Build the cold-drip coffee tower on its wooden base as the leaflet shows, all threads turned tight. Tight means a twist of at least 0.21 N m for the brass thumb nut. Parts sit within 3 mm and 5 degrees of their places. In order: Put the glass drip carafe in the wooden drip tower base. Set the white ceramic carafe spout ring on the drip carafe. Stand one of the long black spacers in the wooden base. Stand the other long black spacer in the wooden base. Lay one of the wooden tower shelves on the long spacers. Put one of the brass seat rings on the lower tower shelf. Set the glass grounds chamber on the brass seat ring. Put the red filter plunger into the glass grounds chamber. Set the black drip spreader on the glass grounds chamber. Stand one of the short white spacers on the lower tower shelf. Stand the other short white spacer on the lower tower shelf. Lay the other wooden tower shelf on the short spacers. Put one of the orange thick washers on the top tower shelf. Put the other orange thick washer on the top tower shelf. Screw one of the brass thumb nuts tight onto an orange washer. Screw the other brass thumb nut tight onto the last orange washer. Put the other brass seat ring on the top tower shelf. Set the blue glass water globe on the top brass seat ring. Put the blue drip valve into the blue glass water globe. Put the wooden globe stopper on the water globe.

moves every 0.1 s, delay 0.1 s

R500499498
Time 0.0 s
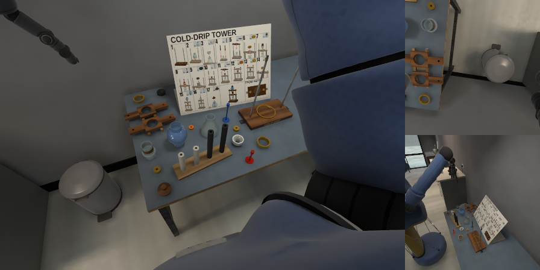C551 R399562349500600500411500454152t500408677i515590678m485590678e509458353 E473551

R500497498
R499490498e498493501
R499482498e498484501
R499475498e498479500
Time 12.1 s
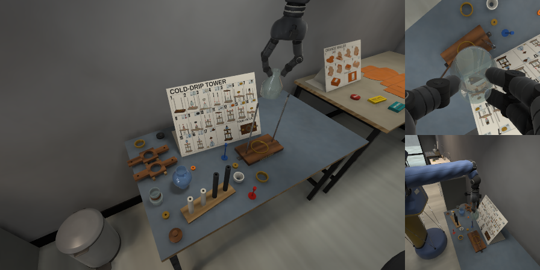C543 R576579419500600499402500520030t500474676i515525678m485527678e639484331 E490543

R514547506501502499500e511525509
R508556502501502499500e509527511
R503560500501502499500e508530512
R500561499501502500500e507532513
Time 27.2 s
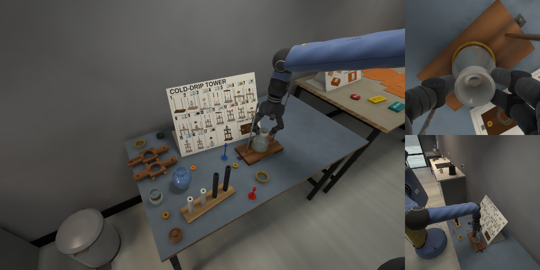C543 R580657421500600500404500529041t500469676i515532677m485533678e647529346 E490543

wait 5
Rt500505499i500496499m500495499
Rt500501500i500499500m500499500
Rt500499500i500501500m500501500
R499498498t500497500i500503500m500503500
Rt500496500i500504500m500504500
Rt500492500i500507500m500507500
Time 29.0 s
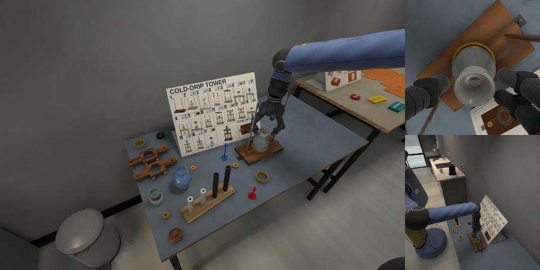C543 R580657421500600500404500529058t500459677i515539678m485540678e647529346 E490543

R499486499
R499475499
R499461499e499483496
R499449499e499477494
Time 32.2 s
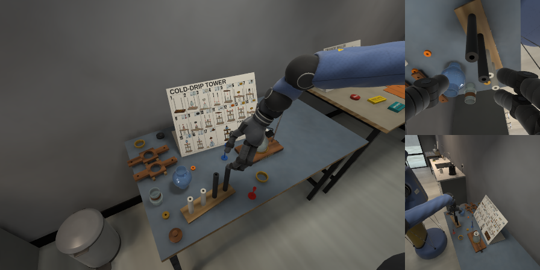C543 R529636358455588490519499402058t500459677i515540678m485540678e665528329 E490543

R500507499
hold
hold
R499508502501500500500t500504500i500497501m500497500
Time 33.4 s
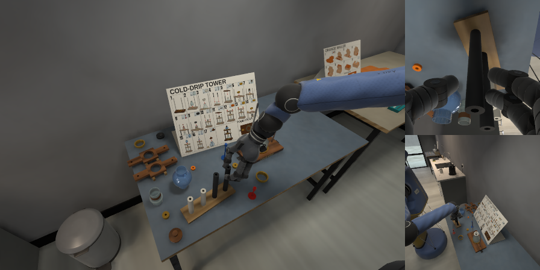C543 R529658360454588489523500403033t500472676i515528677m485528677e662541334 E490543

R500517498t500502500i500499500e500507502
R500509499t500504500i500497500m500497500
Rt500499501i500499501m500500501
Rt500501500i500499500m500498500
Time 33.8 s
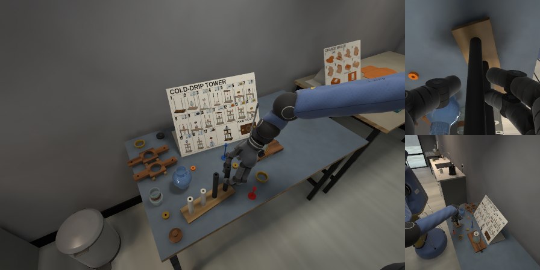C543 R529663360454588489523500403028t500474676i515526678m485526678e662543335 E490543

Rt500497501i500501501m500501501
Rt500503500i500497500m500496500
Rt500504500i500496500m500495500
Ri500495500
Rt500504500i500496500m500495500
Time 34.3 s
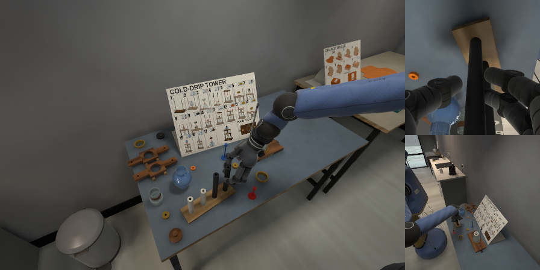C543 R529663360454588490523500403022t500477676i515522678m485521678e662543335 E490543

Rt500504500i500496500m500495500
Rt500504500i500496500m500495500
Rt500504500i500496500m500495500
Rt500501500i500496500m500499500
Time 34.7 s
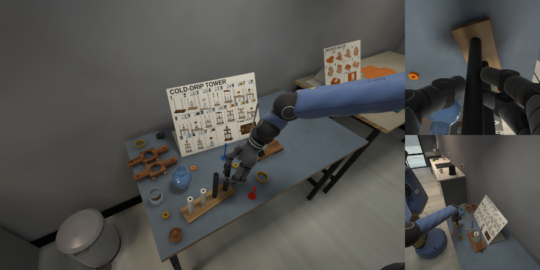C543 R529663360454588490523500403014t500481676i515518678m485517678e662543335 E490543

Rt500499500i500496500
Ri500496500
Rt500501500i500501500m500498499
Rt500506498i500498499m500495498
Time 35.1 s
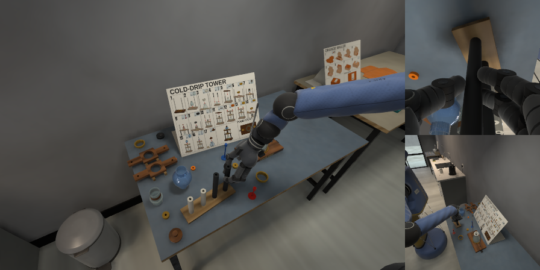C543 R529663360454588490523500403013t500480677i515515678m485517678e662543335 E490543

Rt500509497i500496498m500493498
Ri500494498m500493498
R499497499
R499488499t500508497i500494498m500493498
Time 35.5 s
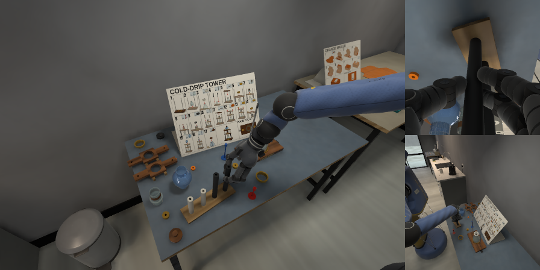C543 R529663360454588490523500403010t500482676i515515678m485516678e662543335 E490543

R499477499
R501464501
R504455505500500499500t500509497i500493498e507479488
R512450513500500498500t500510496i500493497m500492496e507476486
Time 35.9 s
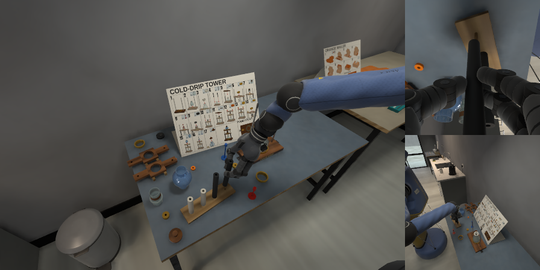C543 R530649361455589490522501403010t500483676i515515678m485515678e664537332 E490543

R519449521500500497500i500492497m500491496e510480484
R525451527t500510496e511483482
R529454530500500498500m500491497e509483483
R531457532
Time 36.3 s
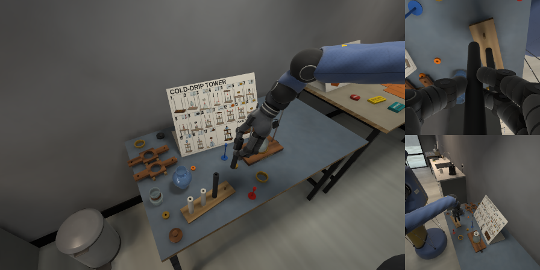C543 R541628372457590491522500402009t500483676i515514678m485515678e669528324 E490543

R532459533500500498500
R533461535
R534463536501500498500e499485495
R535464536
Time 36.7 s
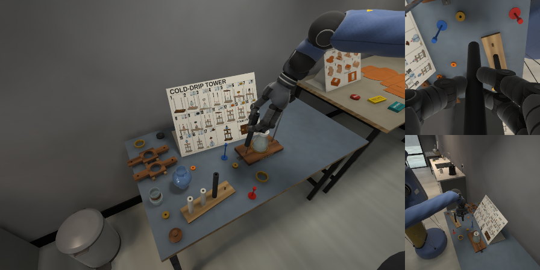C543 R555612387458591491522500402009t500483676i515514678m485515678e670523320 E490543

R535464536500500498500
R536466537500500498500
R536467538501500498500e489482506
R536467537e486479508
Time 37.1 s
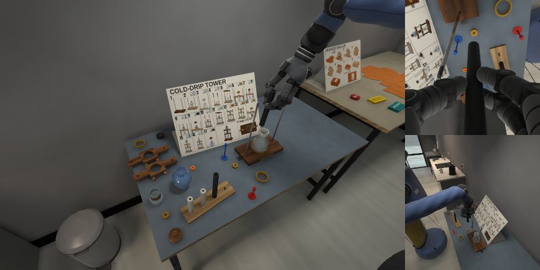C543 R571597404460591491522500402009t500483676i515514678m485515678e668516320 E490543

R536466537501500498500
R536467538501500497500
R536469537e474467515
R534472534500500497500e471465515
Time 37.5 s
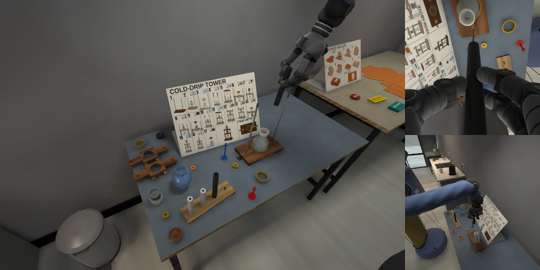C543 R587584420461592491522500403009t500483676i515514678m485515678e660505324 E490543

R530476531501500497500e470469515
R522486523501500497500e474476512
R515493515501500497500e481485510
R508497507e490494506
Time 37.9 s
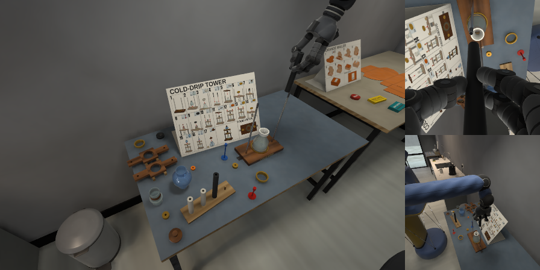C543 R598578431464593491522500403009t500483676i515514678m485515678e650495328 E490543

R502499501501500498500e496500504
Re498502503
hold
hold
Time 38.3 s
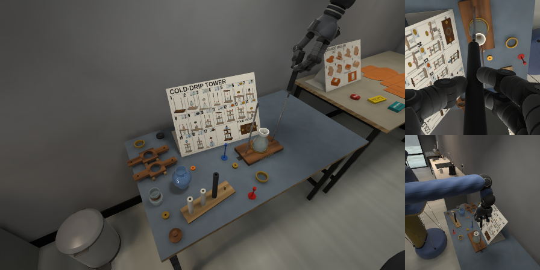C543 R598578431465593492522500403009t500483676i515514678m485515678e650494328 E490543

R501501500499500500500
R504504501498500501500
R504505501
R503503501499500501500
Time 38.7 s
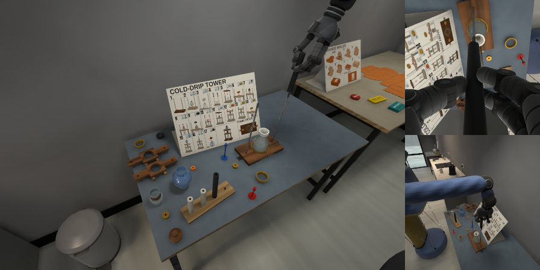C543 R600580432464593490523498403009t500483676i515514678m485515678e649495330 E490543

R501500499
R499499498
hold
hold
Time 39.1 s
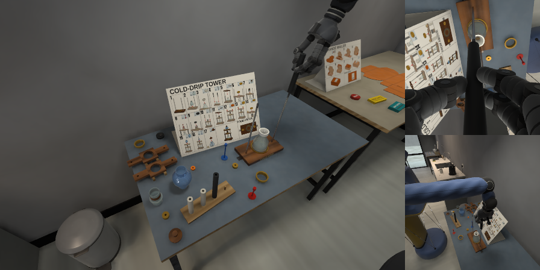C543 R600581432464593490523498403009t500483676i515514678m485515678e648495330 E490543

hold
R499499499
R499500499
R499501498
R499502498
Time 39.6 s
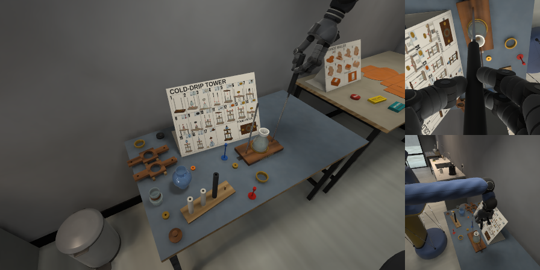C543 R600581433464593490523498403009t500483676i515514678m485515678e649496330 E490543

R499502498
R499502499
R499501499
hold
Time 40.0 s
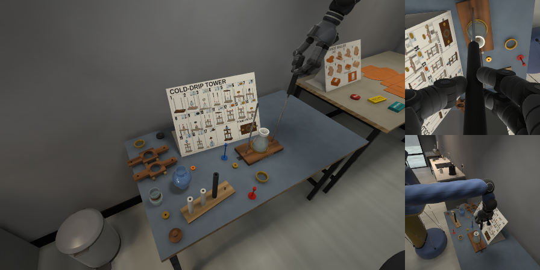C543 R601583433464593490523498403009t500483676i515514678m485515678e649496331 E490543

hold
hold
R498509498
R499521498
R500534498
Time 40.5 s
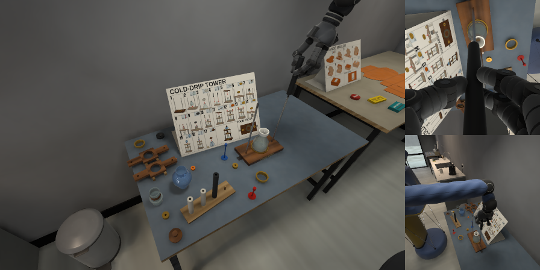C543 R600586433464593490523498403009t500483676i515514678m485515678e650499331 E490543

R500542499
R499545498e506523507
R499544498e506523506
R498544498e508530506
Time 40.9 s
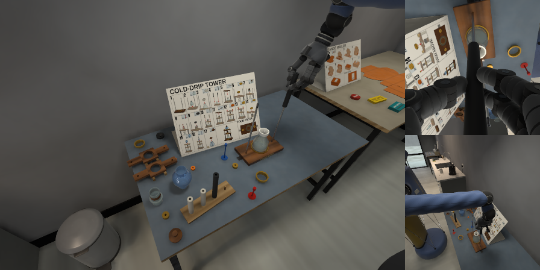C543 R600605433464593489523497403009t500483676i515514677m485515678e653508333 E490543

R499545498e508536508
R500545498e506532507
R499545498e503527507
R499545498e500523508
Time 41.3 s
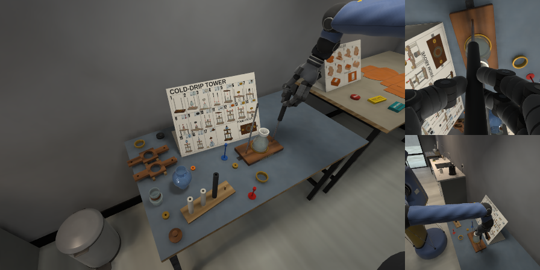C543 R600626433464593489523498403009t500483676i515514677m485515678e656521335 E490543

R500545498
R500545498
R500544498
R500539498e500529507
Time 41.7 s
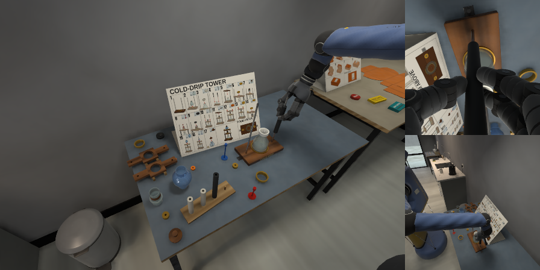C543 R600646433464593489523497403009t500483676i515514677m485515678e656530338 E490543

R499531498e502533505
R499521498e501527504
R500513498e500519503
R499505498
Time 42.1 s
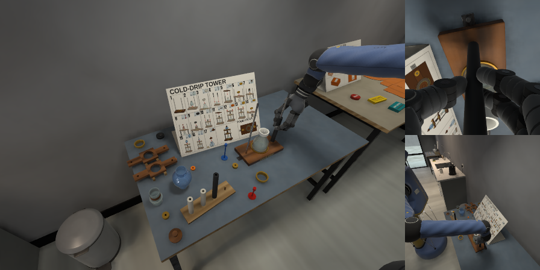C543 R600659432464593489523498403009t500483676i515514677m485515678e657541339 E490543

hold
hold
Rt500508497i500494498m500494498
Rt500503499i500498499m500498499
Rt500499500i500501500m500501500
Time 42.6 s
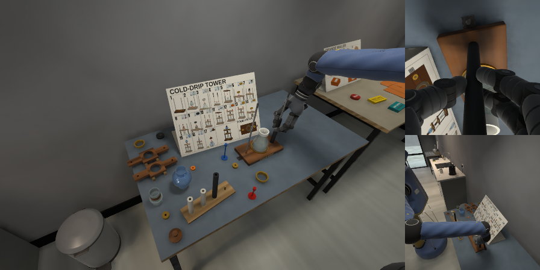C543 R600660433464593490522498403009t500482676i515514677m485515678e657541339 E490543

Rt500498500i500502500m500502500
Rt500497500i500504500m500503500
Rt500496500i500505500m500505500
Rt500491500i500510500m500510500
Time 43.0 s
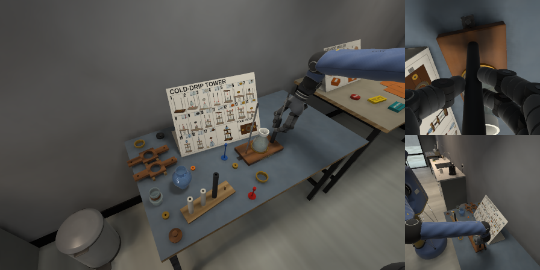C543 R600660432464593490522498403015t500479676i515516677m485517678e657541339 E490543

Rt500493500
Rt500496500m500506500
Ri500503501
hold
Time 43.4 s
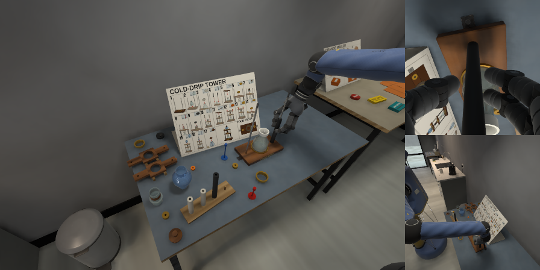C543 R600660432464593490523498403031t500472676i515526678m485526678e657541339 E490543

hold
R500497499
R500489499
R499478499
R499462499
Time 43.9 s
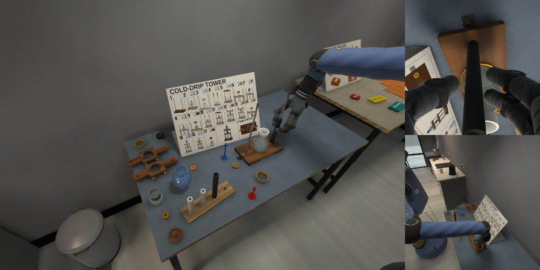C543 R600656432463593490522498403031t500472676i515526678m485526678e658539338 E490543

R499451498
R497449497
R495453496e498482498
R491459492499500501500e499483497
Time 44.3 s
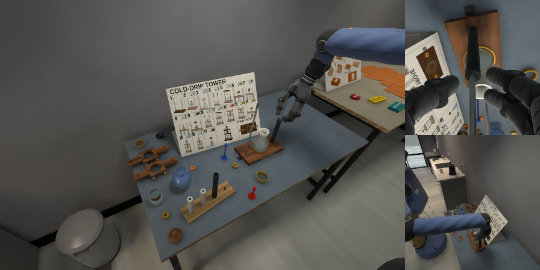C543 R600636432463593491522499403031t500472676i515526678m485526678e660531335 E490543

R485463486
R481468481
R478471478
R476474476500500501500
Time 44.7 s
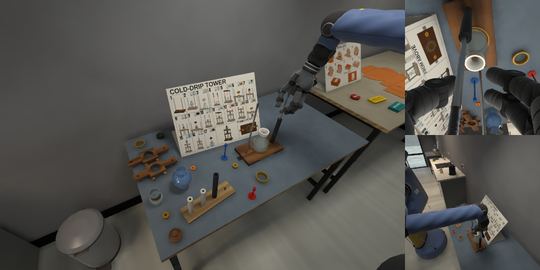C543 R592622425463592490522499402031t500472676i515526678m485526678e663527330 E490543

R474476475
R474478475499499502500
R473479474e504495493
R472481473499500501500
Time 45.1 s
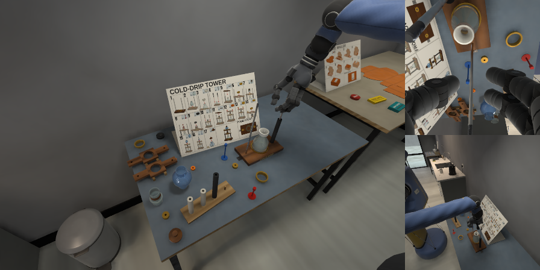C543 R581613414461592490522499403031t500472676i515526678m485526678e666525325 E490543

R472481473
R473483473
R472484473
R472485472
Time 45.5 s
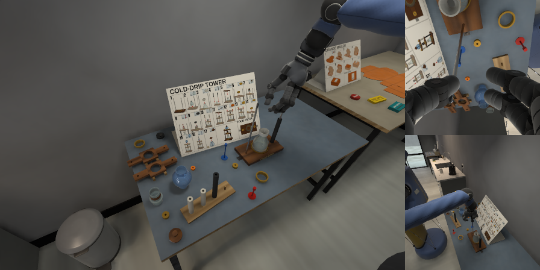C543 R570606402461592490522499402031t500472676i515526678m485526678e668524323 E490543

R471484472499499502500e503498496
R471485472e502498497
R471486472500500501500e502499497
R471488472e501498498
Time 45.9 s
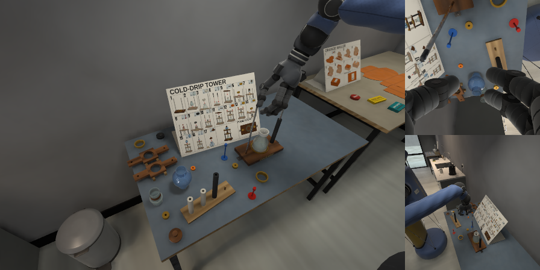C543 R557600390460591490522499403031t500472676i515526678m485526678e669523321 E490543

R471488472499500501500e501498499
R470489472e500499501
R470492471e499500502
R470495471500500502500e499501501
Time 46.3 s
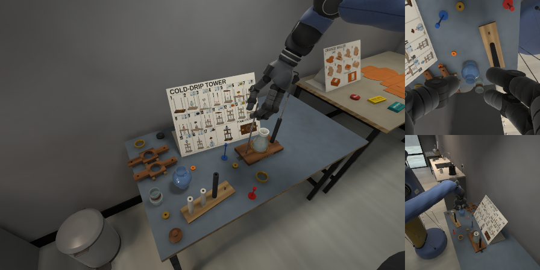C543 R545596378460591490522499402031t500472676i515526678m485526678e668521322 E490543

R470497471e498501502
R471501470e498502504
R471506471499499502500e496504506
R472512473e496505507
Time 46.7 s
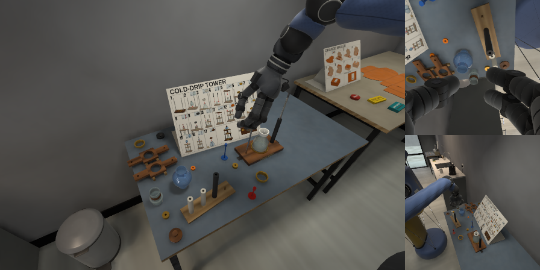C543 R532597366458590490522500403031t500472676i515526678m485526678e666520325 E490543

R474517474e497506508
R476522476500500502500e497510508
R479527479e497513509
R483532483e497515510
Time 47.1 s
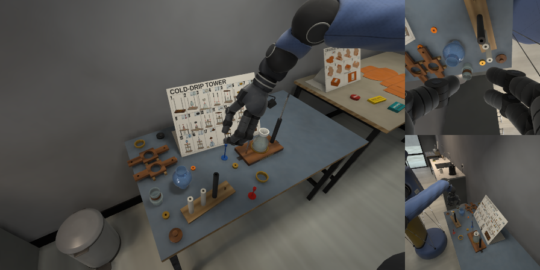C543 R522607356457590490523500403031t500472676i515526678m485526678e662523330 E490543

R486535486500500501500e499517509
R489537489500500502500e499520507
R493538491e500522506
R495539493e499522507
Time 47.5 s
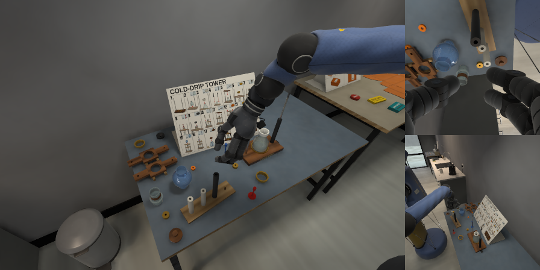C543 R518623351456589489523499403031t500472676i515526678m485526678e660529335 E490543

R496537495e500520506
R498531497e503518503
R499522498501500501500e505515499
R500511499
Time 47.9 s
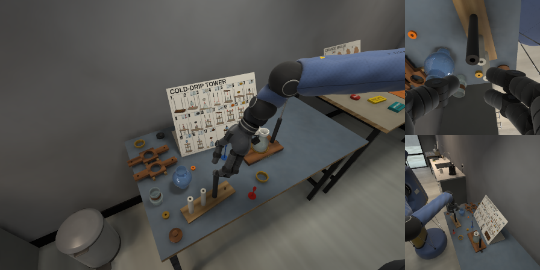C543 R517637350455589489523500403031t500472676i515526678m485526678e659536338 E490543

hold
R499499499
hold
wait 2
R499508501
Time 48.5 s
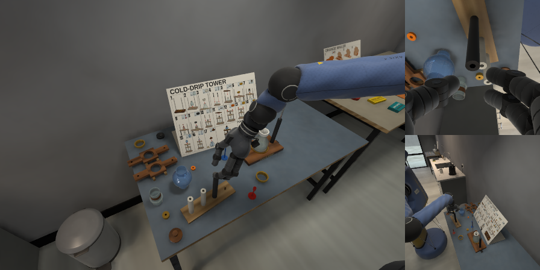C543 R517639350454588490523500403031t500472676i515526678m485526678e659537338 E490543

R499518503499501500500
R499523502
R500523501500500500500
R500523499e499510502
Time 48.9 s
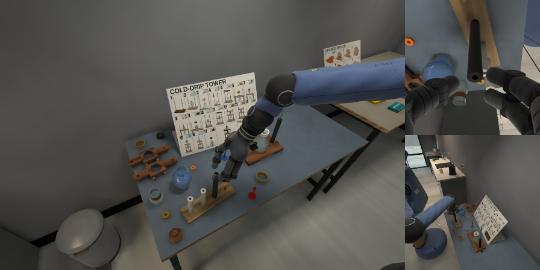C543 R517647352454588489522499403031t500472676i515526678m485526678e658543340 E490543

R499522498
R500522498
R500522499
R500520499
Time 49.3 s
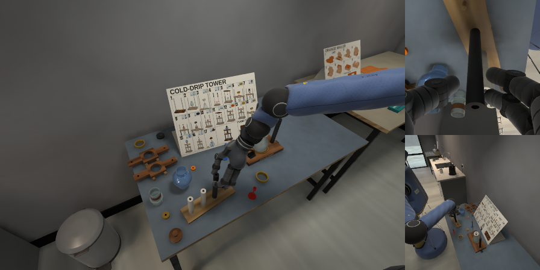C543 R517657352454588489522499403031t500472676i515526678m485526678e656547342 E490543

R499517498
R499509498
hold
hold
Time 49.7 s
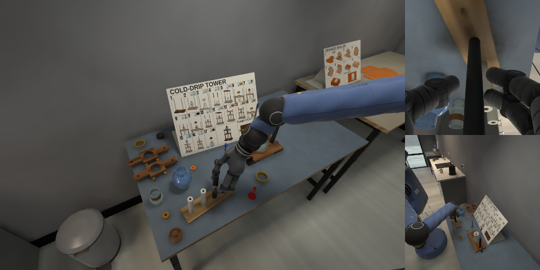C543 R517663351454588489522499403031t500472676i515526678m485526678e656550342 E490543

hold
Rt500504500i500495500m500496500
hold
Rt500504500i500494500m500495500
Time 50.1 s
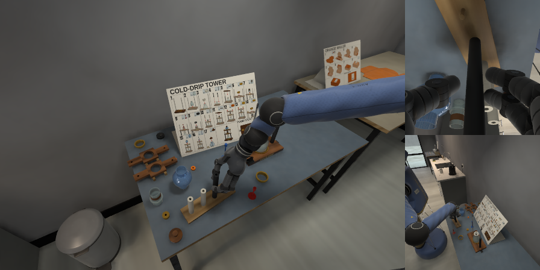C543 R517663352454588489522499403026t500475676i515523678m485524678e656550342 E490543

R499499499t500504500i500494500m500495500
Rt500504500i500495500m500495500
Rt500504500i500494500m500495500
Rt500504500i500494500m500495500
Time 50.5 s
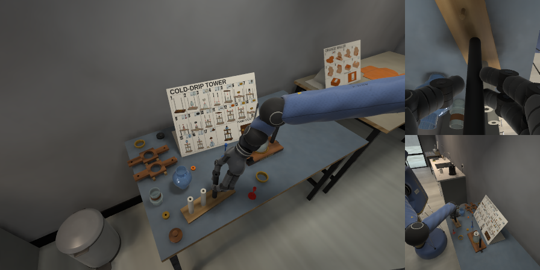C543 R517663352454588489522500403015t500479676i515517678m485519678e656550342 E490543

Rt500504500i500494500m500495500
Rt500499500i500499499m500499500
Rt500504499i500497498m500498499
Rt500508497i500494497m500495498
Rt500512495i500491497m500492497
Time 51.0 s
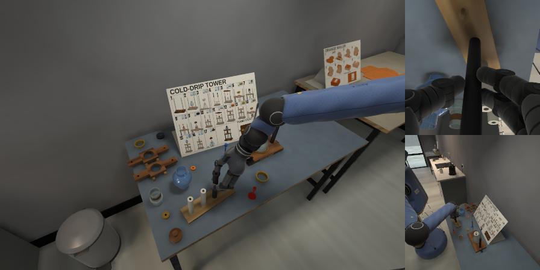C543 R517663352454588489522499403012t500480677i515514678m485516678e656550342 E490543

R499497499m500492497
R499488499t500511496i500490497m500491497
R500477500e506487494
R502469504501500499500
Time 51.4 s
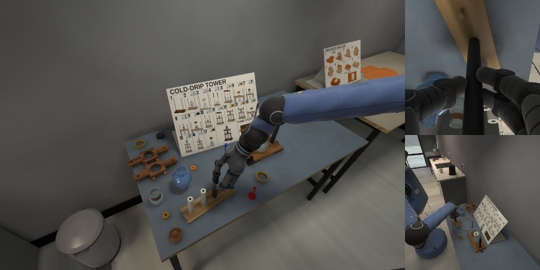C543 R517660352454588489522499402010t500482676i515514678m485516678e656547341 E490543

R506464509500500498500m500492497
R513459519500500498500
R519453528500500498500e512477484
R523451532e513475482
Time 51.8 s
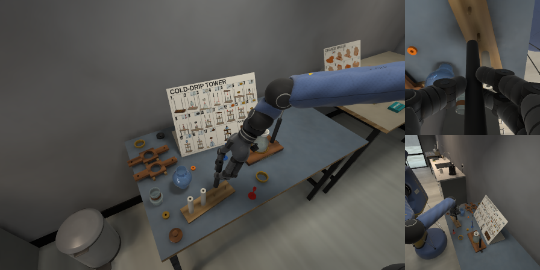C543 R522644358456589490522500402009t500482676i515513678m485515678e660538337 E490543

R524450534500500498500
R524450535
R524450536500499498500
R525451536e503480491
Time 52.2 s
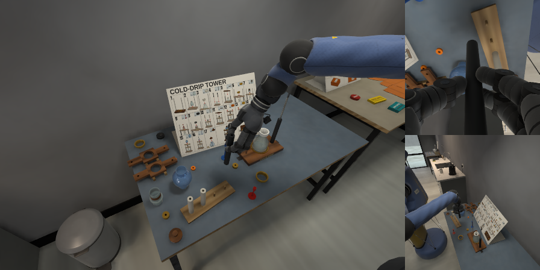C543 R532623373458590490522499402009t500482676i515513678m485515678e664529331 E490543

R525451536e500479493
R525452535500500498500e498481496
R525452536e494479499
R525452537500500498500
